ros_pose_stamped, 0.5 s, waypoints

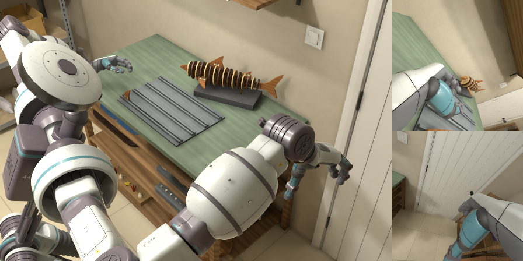R 616 -560 516, 0 0 -100, 100 0 0, 119, tips 21 -14 152, 30 130 154, 6 130 155. L 476 721 154, 49 -87 -3, -86 -49 15, 30, tips 21 -33 153, 30 -83 155, 6 -84 154. Base. Camera 57 -1144 1360, 29 70 -65, 91 -41 -3
right_pose: {position: {x: 0.6161, y: -0.5598, z: 0.5162}, orientation: {x: -0.707, y: -0.707, z: 0.000, w: 0.000}}
right_gripper: {position: 0.1190}
right_thumb: {thumb_x: 0.0213, thumb_y: -0.0136, thumb_z: 0.1519}
right_index: {index_x: 0.0300, index_y: 0.1296, index_z: 0.1536}
right_middle: {middle_x: 0.0057, middle_y: 0.1303, middle_z: 0.1545}
left_pose: {position: {x: 0.4758, y: 0.7215, z: 0.1539}, orientation: {x: 0.644, y: -0.314, z: 0.572, w: 0.398}}
left_gripper: {position: 0.0304}
left_thumb: {thumb_x: 0.0212, thumb_y: -0.0327, thumb_z: 0.1528}
left_index: {index_x: 0.0300, index_y: -0.0833, index_z: 0.1546}
left_middle: {middle_x: 0.0057, middle_y: -0.0836, middle_z: 0.1541}
base: {forward: 0.0000, left: 0.0000, turn_left: 0.000}

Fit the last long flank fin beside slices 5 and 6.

right_pose: {position: {x: 0.6155, y: -0.5600, z: 0.5159}, orientation: {x: -0.707, y: -0.707, z: 0.000, w: 0.000}}
left_pose: {position: {x: 0.4380, y: 0.6904, z: 0.1033}, orientation: {x: 0.626, y: -0.437, z: 0.531, w: 0.369}}
left_gripper: {position: 0.0309}
left_thumb: {thumb_x: 0.0213, thumb_y: -0.0325, thumb_z: 0.1529}
left_index: {index_x: 0.0299, index_y: -0.0837, index_z: 0.1546}
base: {forward: 0.0000, left: -0.0002, turn_left: 0.000}
